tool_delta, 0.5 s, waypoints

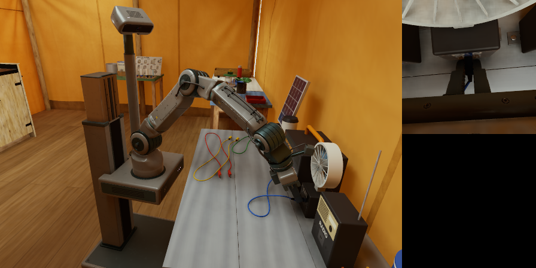R 313 461 635, 49 87 -5, -11 1 -99, 12. Base. Camera 511, 1 37 93, 100 -2 0

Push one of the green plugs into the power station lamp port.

R501500501500500500513
